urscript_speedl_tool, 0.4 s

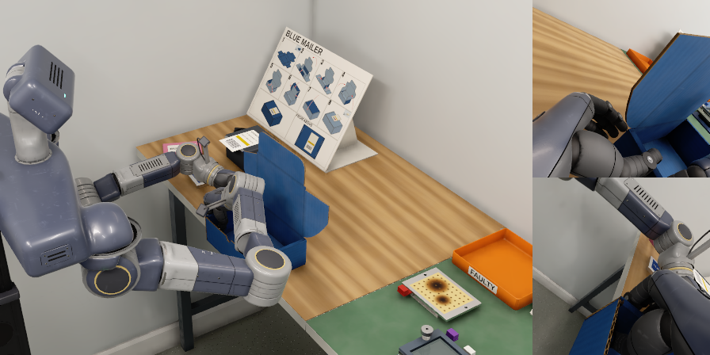R -125 1191 1668, -1 98 17, -55 -15 82, 4, tips 16 30 124, 24 48 125, 8 49 126, -12 54 120, -27 58 109. L -39 1171 1719, 31 31 -90, -94 -2 -33, 40, tips 46 -20 121, 21 -75 125, 4 -76 125, -12 -76 121, -27 -78 109. Base. Camera 1221, 0 53 85, 100 0 0

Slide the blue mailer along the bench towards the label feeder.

speedl(in_tool([0.001, -0.001, 0.000, 0.00, 0.00, 0.00]), a=5) # right
rq_move(255) # right
set_thumb([0.000, 0.000, 0.000]) # right
set_index([0.000, 0.000, 0.000]) # right
set_middle([0.000, 0.000, 0.000]) # right
set_ring([0.000, 0.000, 0.000]) # right
set_little([0.000, 0.000, 0.000]) # right
speedl(in_tool([0.020, -0.008, -0.006, 0.01, 0.00, 0.00]), a=5) # left
rq_move(75) # left
set_thumb([-0.016, 0.028, -0.010]) # left
set_index([0.000, -0.023, 0.000]) # left
set_middle([0.000, -0.024, 0.002]) # left
set_ring([0.000, -0.024, 0.000]) # left
set_little([0.000, -0.019, 0.000]) # left
set_base([0.000, 0.000, 0.000])
